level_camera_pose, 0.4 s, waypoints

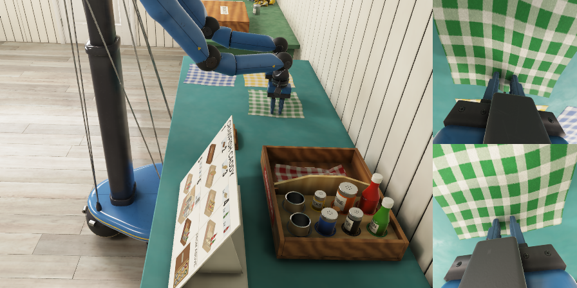R 288 785 1413, 0 100 0, 100 0 -6, 23. L 299 785 1595, 0 100 0, -100 0 6, 27. Base. Camera 799, 2 57 82, 100 -4 0
R572696603500600500600500494023 L575696649500600500400500506027 B500500500

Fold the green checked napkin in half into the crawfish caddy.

R572697603500600500600500493018 L575697649500600500400500506022
